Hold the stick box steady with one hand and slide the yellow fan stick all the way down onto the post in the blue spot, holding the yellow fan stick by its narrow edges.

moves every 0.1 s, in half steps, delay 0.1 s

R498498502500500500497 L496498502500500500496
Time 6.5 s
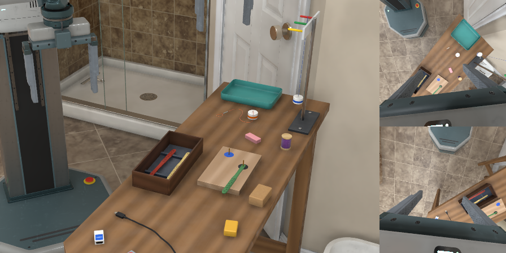C529 R432652560500600500591500541128e347597568 L526634631500600500591500541128e532580715

R502500504502504498500 L494500496500502500500
R507504511504510496491 L491506489500504500488
R519510519507524492500 L484518473500510500500
R532516530511540487489 L475530454500516500484
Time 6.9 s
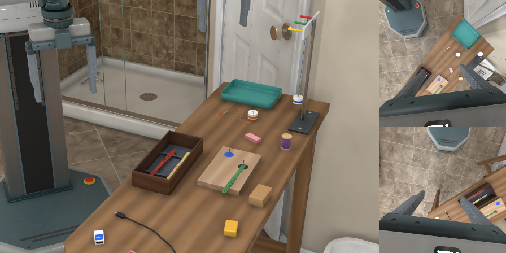C529 R432653561501600501592499538116e347597568 L526634630500600500592500539112e532580714

R545522543517556483500 L467542435500522500500
R556526552522568478488 L458550417500528500483
R564528559526576476500 L455554406500532498500
R566524561526580474488 L451556402498536500483e480504396
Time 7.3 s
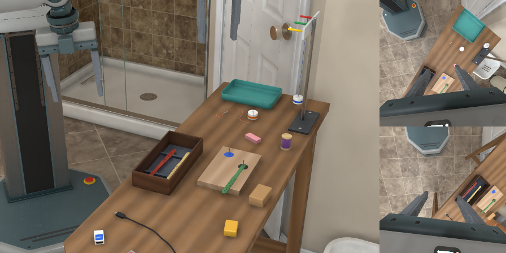C529 R441657568513599509599487504093e348603568 L520642618500600501597500526079e531581702

R566522563528582472500 L449556400498536500500
R566520563528584472489 L449556400498536500484
R566520561528584472500 L449558400498536500500
R566522559528584472488 L449560400498534500487
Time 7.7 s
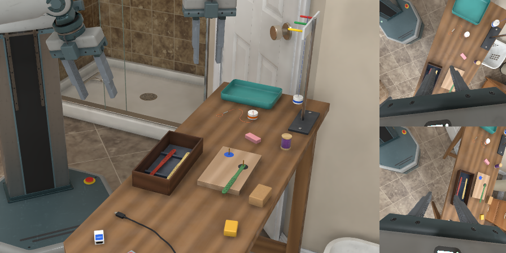C529 R450660576529595513590477464070e346609568 L514650604500600501600500509046e528581690

R568522557528584472500 L451566402498534500500
R570526557528584472490 L453568404498534498493
R570528555528584472500 L453572406498532498500e455536400
R572534553526584472494 L454576410498532500500e453540404
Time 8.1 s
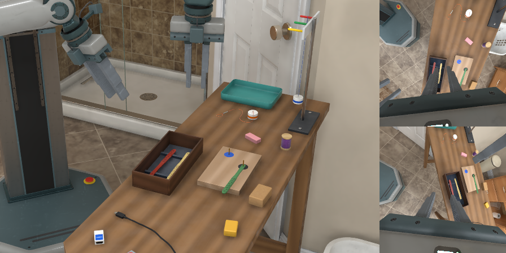C529 R461664585547588509561474425048e345617568 L507660589500600501600500491026e523585674

R575542550526582472500 L456582415498530500500e451544408
R579550546526582472500 L460586419498528500500
R585560544528582472500 L463586427498526498500
R587568541526582472500 L467580435498522498500
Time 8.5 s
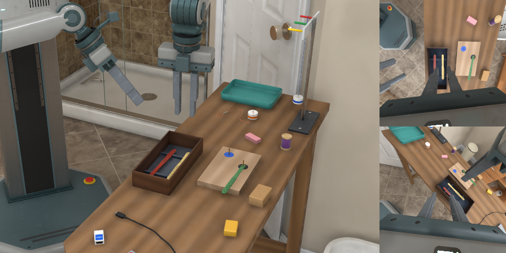C529 R473671592560580496519481404042e350628571 L501673575500600501597501475026e516592660

R584572536524578474500 L472568448498518500500
R576570530522570476497 L479550462498514500500
R561560523517556481497 L486530477
R545544515513542485500
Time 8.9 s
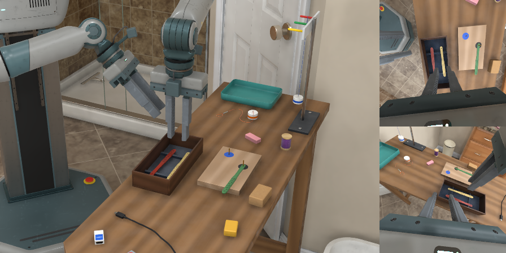C529 R486683598566573481478494403039e362645580 L497684567500600501594501466026e510599650

R527528510507526490500 L494504496
hold
R504506502500506498500
hold
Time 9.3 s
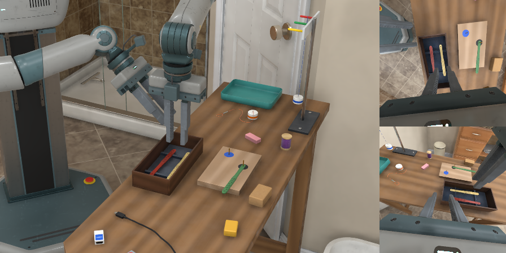C529 R491687599566571474464500407039e368653588 L497685566500600500593500465026e509601649

hold
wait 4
R496494502 L496494504
hold
hold
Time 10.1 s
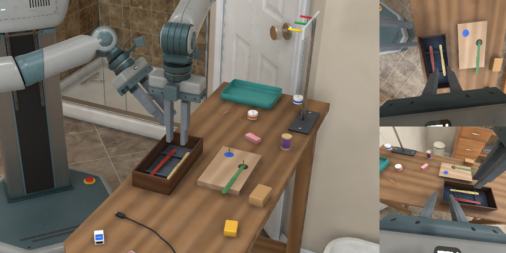C529 R491688599566571474463500407039e368654588 L497685566500600500594500465026e509601649

hold
hold
R506508496 L498504502500500500496
R517520493 L498510502
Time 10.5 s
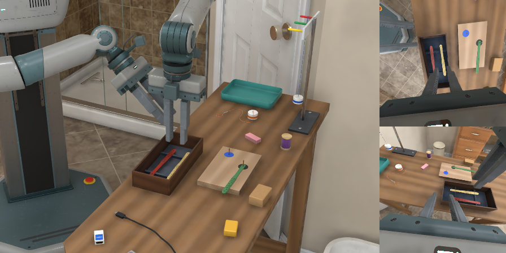C529 R491687599566571474463500407039e368654588 L496685566500600500594500465025e509600649

R531538488 L498522502500502500496
R543548483500502500496 L498530500
R546552481 L498536500
R544548481500502500496 L498536500e491520489
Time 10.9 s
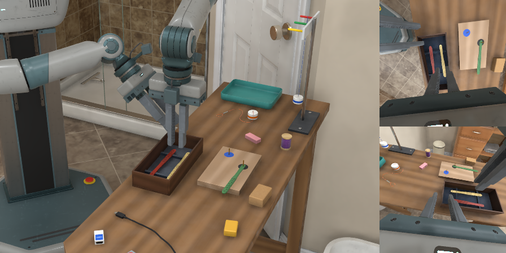C529 R496693597565571474463500407035e370655590 L497689566500600500593500464018e509602649

R535538487 L498532502
R525528490500500498496 L498524502
hold
R504508498500500498496
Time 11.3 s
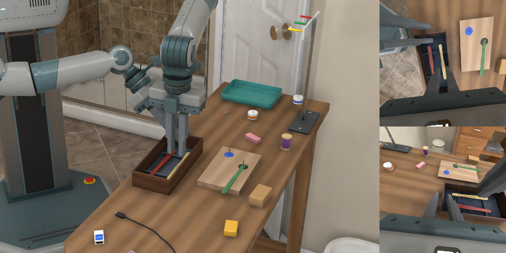C529 R502700595565571474462500407028e375656594 L497694566500600500593500464018e508605648

L498502502
R498498500498500500496
hold
R498496500500500500496
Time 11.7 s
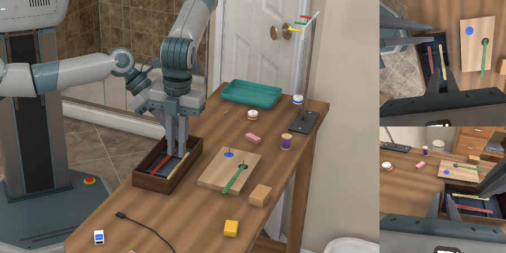C529 R503700595566571473462500407020e375657595 L497695566500600500593500464018e508605648

hold
R498498502500500500496
R498498502
R498498502500500500497
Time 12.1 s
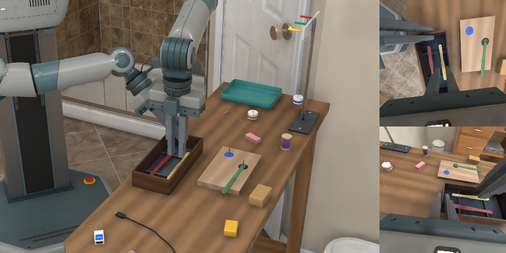C529 R503700595566571473462500407012e375657595 L497695566500600500593500464018e508605648

hold
R498498502500500500497
hold
hold
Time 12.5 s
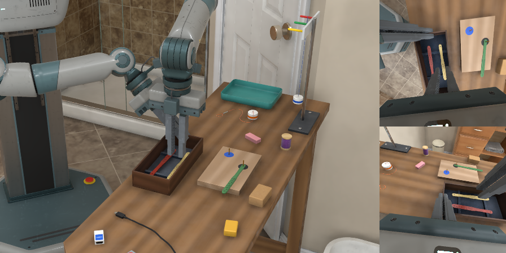C529 R503700595565571473462500407004e375657595 L497695566500600500593500464018e508605648

hold
L498498502
L498502502
L498514502
L498526502
L498540502
L498546502
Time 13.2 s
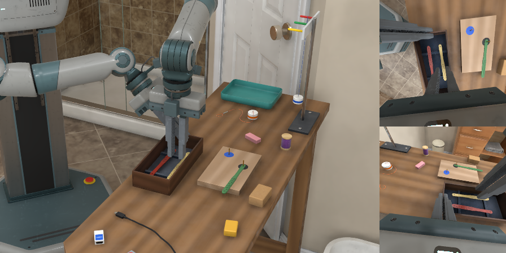C529 R503700595565571473462500407004e375657595 L497696566500600500593500464018e508607648

L498542502
L496534502
L498520502
hold
